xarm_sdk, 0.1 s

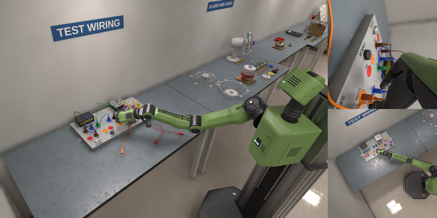R 712 -481 79, 24 -71 -66, 97 25 8, 15, tips 16 26 124, 15 68 125, 6 43 74, -10 40 66. Base. Camera 771 548 957, -24 -76 -61, -97 23 9
arm.set_servo_cartesian([712.2, -481.3, 79.0, 172.9, 48.4, 99.0])
arm.set_gripper_position(132)
arm.move_thumb(15.6, 25.7, 124.4)
arm.move_index(15.3, 67.8, 125.4)
arm.move_middle(6.5, 43.4, 74.0)
arm.move_ring(-9.8, 40.5, 65.9)
base.move(0.0, 0.0, 0.0)

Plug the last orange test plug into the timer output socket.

arm.set_servo_cartesian([706.9, -460.4, 114.5, 169.5, 49.3, 97.8])
arm.set_gripper_position(133)
arm.move_thumb(15.4, 25.9, 124.4)
arm.move_index(15.0, 68.4, 125.3)
arm.move_middle(6.5, 43.1, 73.5)
